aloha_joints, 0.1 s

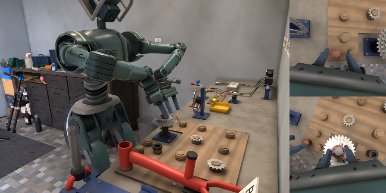R joints 86 28 -107 124 -129 67 74, 386 -18 116, 36 24 -90, 54 -84 0, 42. L joints 84 51 -120 136 -148 68 91, 355 161 72, 44 -9 -90, -21 -98 0, 56. Torso joints 437. Base. Camera 777 -834 469, -50 82 -28, 86 51 -3
[1.459, 0.885, -2.095, 2.381, -2.578, 1.186, 1.580, 0.51, 1.507, 0.486, -1.874, 2.161, -2.252, 1.165, 1.286, 0.38, 0.437, 0.000, 0.000, 0.000]

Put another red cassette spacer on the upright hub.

[1.459, 0.885, -2.095, 2.381, -2.578, 1.186, 1.580, 0.51, 1.496, 0.485, -1.879, 2.156, -2.266, 1.161, 1.288, 0.34, 0.437, 0.000, 0.000, 0.000]
